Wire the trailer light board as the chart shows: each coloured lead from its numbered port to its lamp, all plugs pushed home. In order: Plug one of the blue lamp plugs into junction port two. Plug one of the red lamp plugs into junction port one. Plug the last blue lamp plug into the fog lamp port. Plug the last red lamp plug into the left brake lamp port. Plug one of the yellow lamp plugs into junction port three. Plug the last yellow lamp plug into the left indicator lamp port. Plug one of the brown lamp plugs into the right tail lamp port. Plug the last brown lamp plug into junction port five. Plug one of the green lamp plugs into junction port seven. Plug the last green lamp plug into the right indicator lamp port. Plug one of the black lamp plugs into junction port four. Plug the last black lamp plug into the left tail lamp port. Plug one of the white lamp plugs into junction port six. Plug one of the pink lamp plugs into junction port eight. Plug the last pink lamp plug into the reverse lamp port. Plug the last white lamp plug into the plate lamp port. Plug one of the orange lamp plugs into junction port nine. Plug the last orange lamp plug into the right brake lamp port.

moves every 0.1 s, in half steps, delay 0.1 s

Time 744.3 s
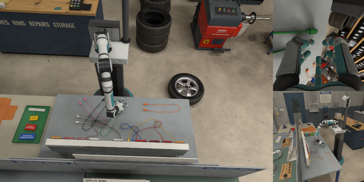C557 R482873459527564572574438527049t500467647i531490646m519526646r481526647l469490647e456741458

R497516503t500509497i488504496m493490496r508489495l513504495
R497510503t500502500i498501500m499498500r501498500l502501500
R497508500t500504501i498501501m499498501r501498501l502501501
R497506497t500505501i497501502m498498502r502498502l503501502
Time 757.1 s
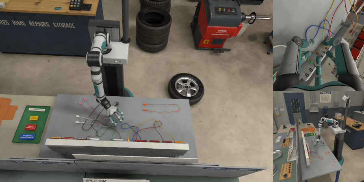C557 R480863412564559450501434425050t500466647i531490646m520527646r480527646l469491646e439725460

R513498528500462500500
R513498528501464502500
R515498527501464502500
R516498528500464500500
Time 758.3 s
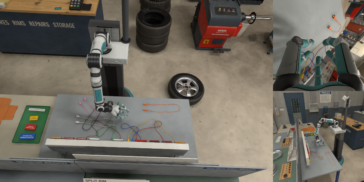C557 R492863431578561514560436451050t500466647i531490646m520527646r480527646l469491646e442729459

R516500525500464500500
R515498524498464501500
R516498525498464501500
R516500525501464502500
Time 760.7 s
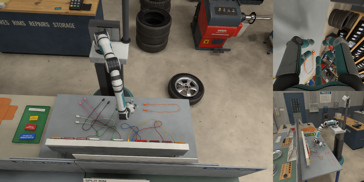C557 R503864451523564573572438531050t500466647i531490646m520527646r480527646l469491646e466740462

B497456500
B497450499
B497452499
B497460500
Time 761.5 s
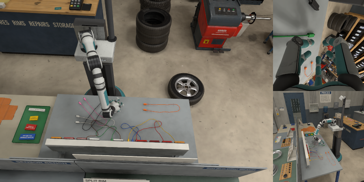C557 R474864454524564573572438531050t500466647i531490646m520527646r480527646l469491646e439741464

hold
hold
hold
hold
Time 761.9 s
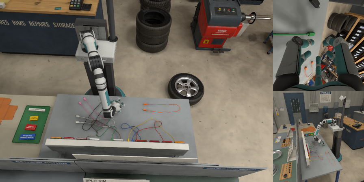C557 R475864454524564573572438531050t500466647i531490646m520527646r480527646l469491646e439741464

hold
hold
hold
R493504514
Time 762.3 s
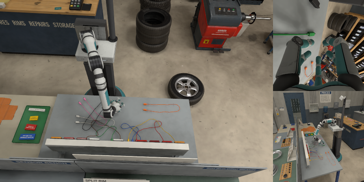C557 R475864454524564573572438531050t500466647i531490646m520527646r480527646l469491646e439741464

R489512528
R487522537
R484532540
R488536529500498500500
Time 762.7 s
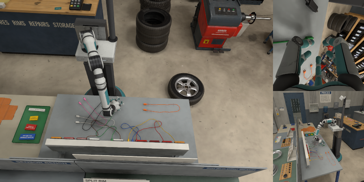C557 R472869461524564573572438531050t500466647i531490646m520527646r480527646l469491646e439741464

R493534516t500502500i499500500m499500500r501499500l501500500
R497526508t500502499i497501499m498498499r502498499l502500499
R498516504t500509497i488504496m493490496r508490496l512503496
R498510501t500502500i498500500m499499500r501498500l502500500
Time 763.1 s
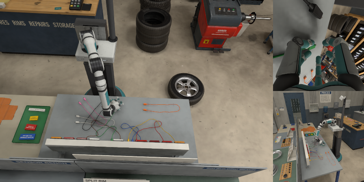C557 R472875463523564573572438532043t500470645i527491645m517524645r483524645l472491645e440746464

R497508500t500504501i498501501m499498501r502498501l502501501
R496506498t500505501i498501502m499498502r502498502l502501502
R497504500t500509500i493502501m495494501r505494501l507502501
R498502501t500510500i490503500m494491500r506491500l509502501
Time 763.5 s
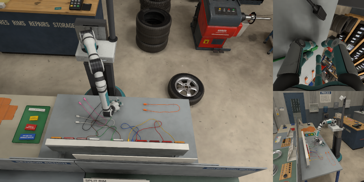C557 R471877462523564573572438532032t500477646i523493647m515520646r486520647l477494646e440748463

R498500501t500505501i490503500m493491500r504494500l505500501
Rt500507495i488504493m493491493r507490492l513502492
Rt500514489i481506485m489484485r512483485l524504483
R497494503t500509493i491503492m495493492r506491492l516500490
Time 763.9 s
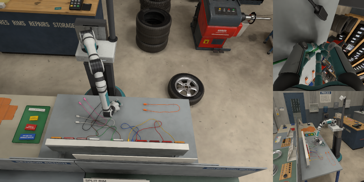C557 R471877462523564573572438532009t500483644i509496641m506508641r494508641l483501643e440748463

R497486503t500509496i495503497m497495497r504494497l514498494
R498468504t500512495i493505496m495494496r506492495l517498492
R500454506t500515492i489506493m492491493r508489492l520499489
R501452507t500516491i488506491m491489491r509488490l522499487
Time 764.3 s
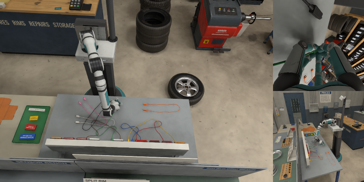C557 R471871462523564573572438532007t500483645i507495640m506507640r495507641l484502643e439742464

R501460507i488506491
R500476506l522498487
R498490501
hold
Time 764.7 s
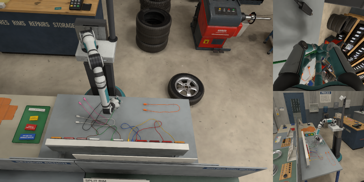C557 R472866463523564573572438532007t500484645i507495640m506506640r495508641l484502643e439737465

hold
R494488502500508500500
R486476502500518500500
R476468500500526500500
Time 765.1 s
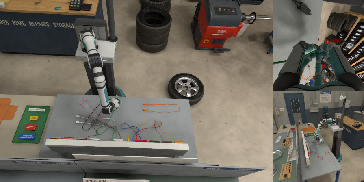C557 R471864463528564571574438527007t500484645i507495640m506506640r495508641l484502643e437734465

R468464496502530499500i489508492l522497488
R461460494502534499500
R455462494502538499500
R454464492502538499500
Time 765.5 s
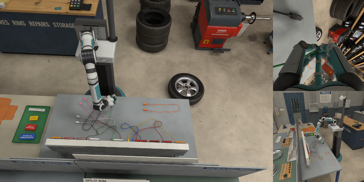C557 R463856461546563562578437506007t500484645i507495640m506506640r495507641l484502643e425724465

R452468491500536500500t500516490i489508491l522496487
R452470491500536500500
R452472491502538499500
R451474492502538499500
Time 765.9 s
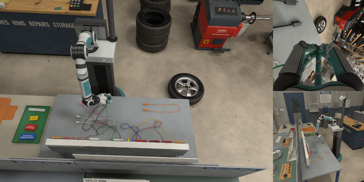C557 R454849458562563547576437483007t500484645i507495640m506506640r495507641l484502643e413715468

R451478489500536500500
R451478486499536498500
R450480488500538497500l523495487
R450480488502538499500
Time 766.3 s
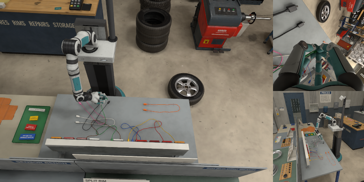C557 R443845455574562527567436462007t500484645i507495640m506506640r495507641l484502643e401710471

R451482486500538500500
R452484484500536500500
R452484484500536500500
R452486484499538498500
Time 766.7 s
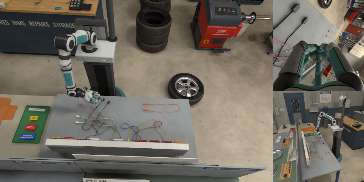C557 R433841450578562505554436444007t500484645i507495640m506506640r495507641l484502643e391705476

R453488482499538498500i490509491l523494487
R452488481502538499500
R452488478502538499500
R454490477499538498500
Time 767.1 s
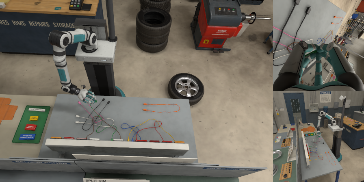C557 R422839445577561482534436431007t500484645i507495640m506506640r495507641l484502643e383702481

R452490475497538500500
R452492475500538500500
R454492474500538500500
R454494471499538498500i490510492l523493487
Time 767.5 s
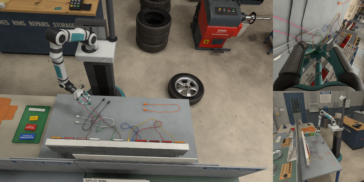C557 R411837438569560460513436424007t500484645i507495640m506506640r495507641l484502643e379701484

R454494468499538498500
R454494465500538500500
R454496465498538501500t500518489i489510490m491489490r510486488l525493485
R456498461497538500500t500519488i487511489m490488489r511485487l527493484
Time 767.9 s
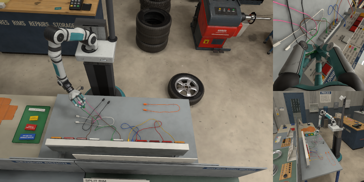C557 R401836429555560442490435424007t500484645i507495640m506506640r495507641l484502643e377700486

R456498458499538498500t500521486i484512486m488485486r512483484l529494481
R457498456500538500500t500523484i481513483m486483483r514480481l532494477
R457500453498538501500
R457502447498538501500i482513483m487484484
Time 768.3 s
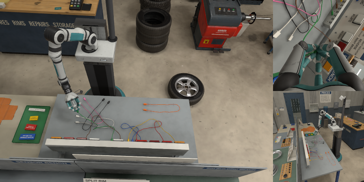C557 R390837418536559428469435431005t500484645i507495640m505505639r495507641l485502643e378701485

R459502440498538501500
R460504435497538500500
R461504428497538500500
R462506419500536500500
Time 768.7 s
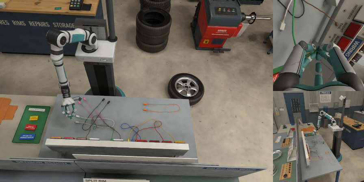C557 R380838403515558420450434443005t500484645i507495640m505505639r495507641l485502643e382704480

R467508412500534500500
R472508406498532501500
R476508402498528501500
R483506407498522501500
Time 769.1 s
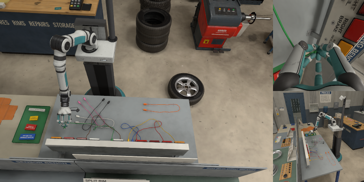C557 R373840382496558419438434457005t500484645i507495640m505505639r495507641l485502643e387711473

R489506414498516501500i482514484l533493477
R495502430500512500500
R498500449500508500500
R501498473
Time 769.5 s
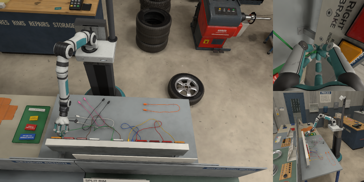C557 R371842366488558419434434463005t500484645i507495640m505505639r495507641l485502643e391718468

hold
hold
hold
hold
Ri483515484l533492477
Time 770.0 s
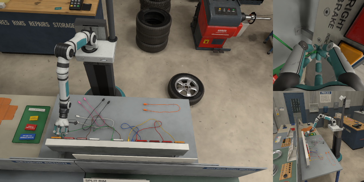C557 R371842365487558419434434463005t500484645i507495640m505505639r495507641l485502643e391719468

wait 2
R504508499
R507518496498500501500
R506518492
R506514489
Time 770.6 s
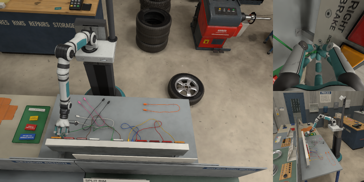C557 R372844364487557419435434464005t500484645i507495640m505505639r495507641l485502643e392722467

R505508490l533491477
R502504490
R502502493
R499500493
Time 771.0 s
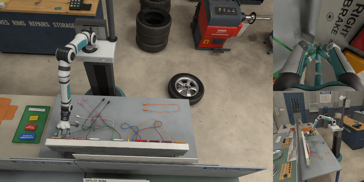C557 R373847362487557419435434464005t500484645i507495640m505505639r495507641l485502643e392724465

R498498494
R499498496
Rt500522485i480510482l530501477
hold
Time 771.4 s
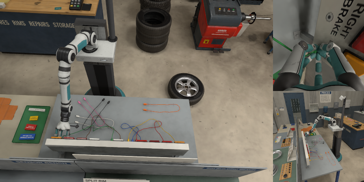C557 R373847360487557419435434464005t500484645i507495640m505505639r495507641l485502643e392725465

hold
hold
R500500497497500500500
R500500494
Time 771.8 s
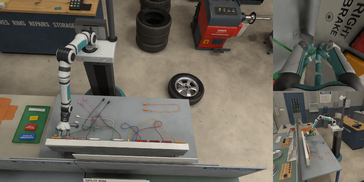C557 R373847360487557419435434464005t500484645i506494640m505505639r495507641l485503643e392725465

R499500493496500501500
R499500490494500502500
R498500486493500501500
R498500483
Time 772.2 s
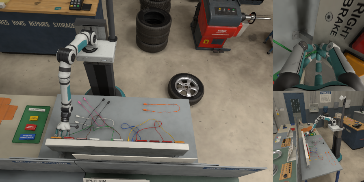C557 R373847359486554417435432466005t500484645i506494640m505505639r495507641l485503643e393727464

R499500480496500501500
R499498477
hold
hold
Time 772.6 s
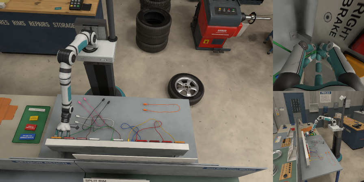C557 R373847358486553416435431468005t500484645i506494640m505504639r495507641l485503643e393728464

R498498491500498500500
R497498500
R498498504504500499500
R498498507
